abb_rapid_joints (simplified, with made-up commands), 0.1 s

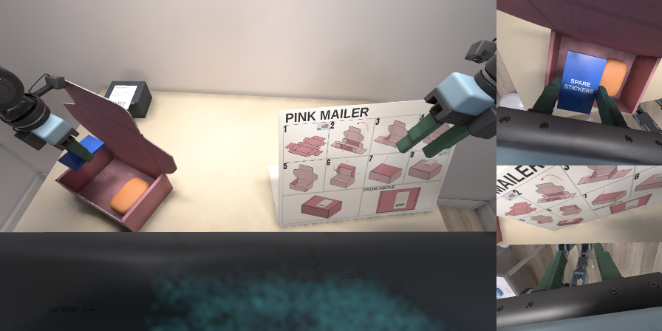R joints 73 67 -47 123 99 -97 53, 364 -290 1089, 0 27 -96, 1 -96 -27, 45. L joints 81 69 -77 103 81 -78 4, 454 397 963, 11 -7 -99, -48 -88 1, 54. Torso joints 500. Base. Head 0 56. Camera 108 0 1413, 56 0 -83, 0 -100 0
T_ROB_R: MoveAbsJ [72.5,67.5,-46.5,122.5,99.2,-97.2,52.5], v10, fine, tool0;
T_ROB_R: g_MoveTo 45.2;
T_ROB_L: MoveAbsJ [81.2,69.3,-77.0,102.8,81.5,-77.9,4.3], v10, fine, tool0;
T_ROB_L: g_MoveTo 53.9;
Set_torso [500.3];
Set_base [0.0,0.0,0.0];
Set_head [-0.1,55.9];

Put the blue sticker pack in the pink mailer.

T_ROB_R: MoveAbsJ [72.5,67.4,-46.6,122.4,99.2,-97.2,52.5], v10, fine, tool0;
T_ROB_L: MoveAbsJ [76.0,67.7,-78.6,100.0,78.1,-71.7,3.7], v400, fine, tool0;
T_ROB_L: g_MoveTo 51.1;
Set_base [0.1,-0.1,0.0];
Set_head [0.1,56.0];
